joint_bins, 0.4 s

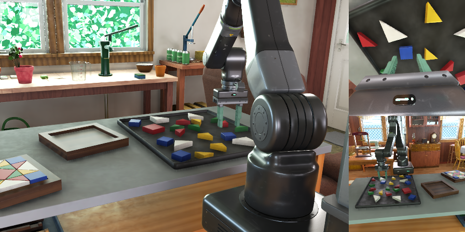R joints 17 43 88 0 49 -4, 515 -211 926, 0 0 -100, 23 97 0, 53. Torso joints 496. Base. Camera -445 547 1278, 84 -47 -26, -48 -87 2

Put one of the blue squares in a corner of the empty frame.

128 136 131 127 115 132 124 128 128 128 128
